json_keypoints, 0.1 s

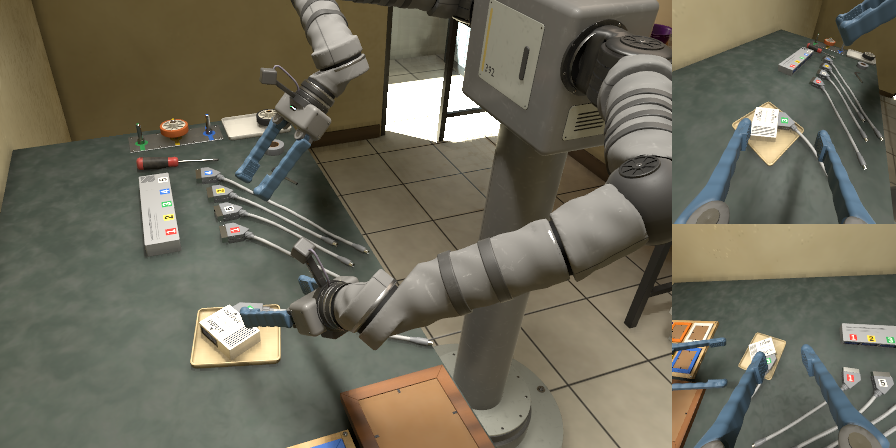R 625 77 237, 68 19 -71, 25 -97 -2, 54. L 637 264 127, 33 -77 -54, -92 -39 -1, 99. Camera 780 941 776, -27 -76 -59, -95 33 1
{"right": {"points": [543.7, 54.8, 321.9, 616.3, 112.7, 237.5, 634.4, 41.5, 236.2]}, "left": {"points": [597.4, 357.1, 191.8, 582.1, 241.0, 126.5, 692.2, 287.2, 127.8]}}

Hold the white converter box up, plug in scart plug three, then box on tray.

{"right": {"points": [543.8, 55.0, 321.9, 616.4, 112.8, 237.4, 634.5, 41.5, 236.2]}, "left": {"points": [595.4, 357.2, 193.3, 578.9, 241.1, 128.4, 689.4, 286.5, 129.0]}}
